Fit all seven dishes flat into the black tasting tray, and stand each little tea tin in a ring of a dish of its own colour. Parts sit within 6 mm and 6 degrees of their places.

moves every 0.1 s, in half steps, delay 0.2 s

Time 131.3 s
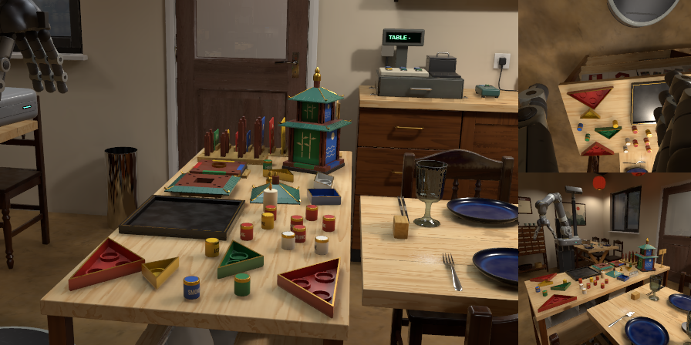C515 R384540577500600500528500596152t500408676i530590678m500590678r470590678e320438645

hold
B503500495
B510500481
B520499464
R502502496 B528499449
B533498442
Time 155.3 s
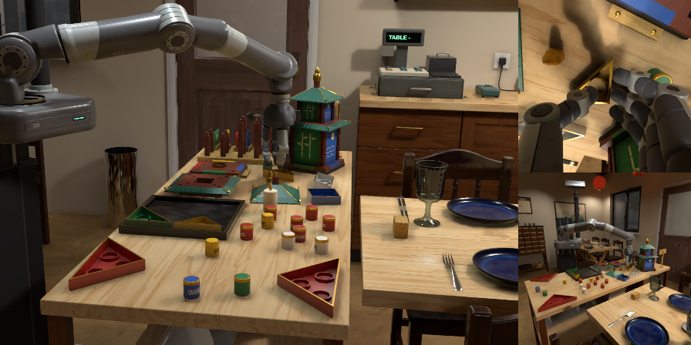C515 R519615732500600500480500598013t500481675i530517678m500517678r470516678e447515672

R501516506t500504500i500496500r500495500
R502508503i500496500m500495500r500495500
R501504502t500504500i500496500m500495500r500495500
Rt500504500i500496500m500495500r500495500
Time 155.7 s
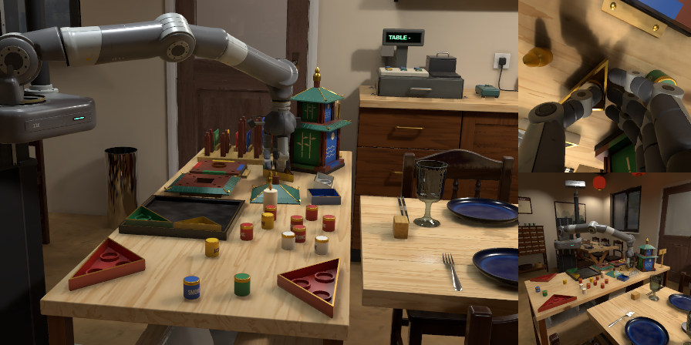C515 R520619734500600500480500598004t500485675i530512678m500512678r470511678e447519674

Rt500499500i500496500m500496500
Rt500504498i500498499m500498499r500498499
Rt500515493i500493497m500493496r500493496
R499498498t500525487i500489495m500488494r500488494
R498480492t500527485i500487494m500486493r500486493
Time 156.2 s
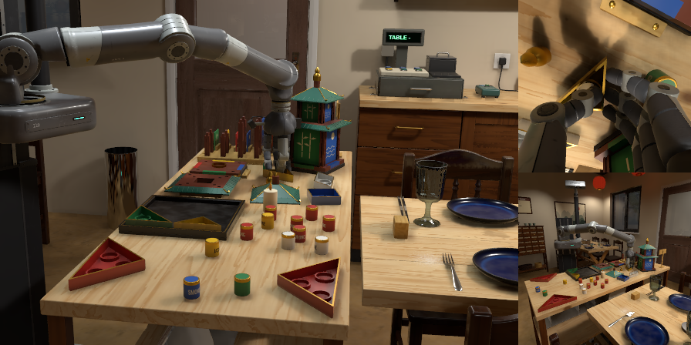C515 R520619734500600500480500598000t500486675i530509678m500509678r470508678e447520674

R495458484t500526486
R494442478
R493438476i500487494m500486494e499448466
R494442478e500458468
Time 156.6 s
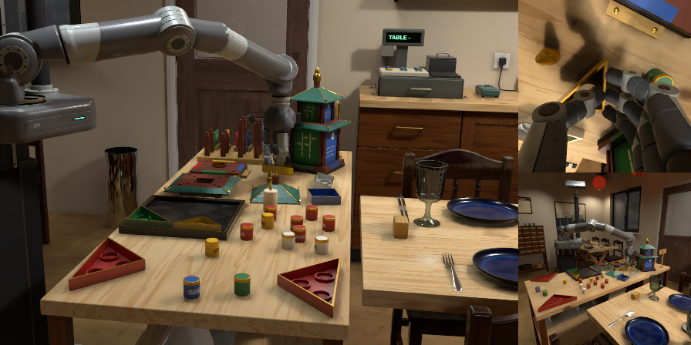C515 R519611731500600500480500598000t500489674i530509677m500509677r470508677e447511670

R495454480e496464477
R496474489
hold
hold
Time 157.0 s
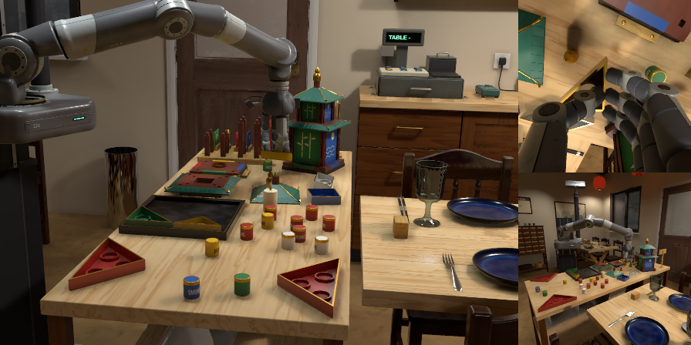C515 R518602727500600500480500598000t500489674i530509677m500509678r470508677e446503665

hold
R493478488500504500500
R482462473500508500500
R466470446500514500500
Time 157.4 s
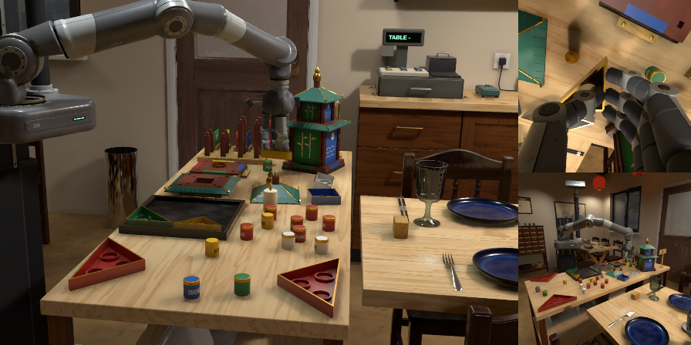C515 R517600726500600500481500598000t500489674i530509677m500509678r470508677e446502664

R452494424500520500500
R445504412500526500500
R441504409501528502500
R438504409501530502500e472442426
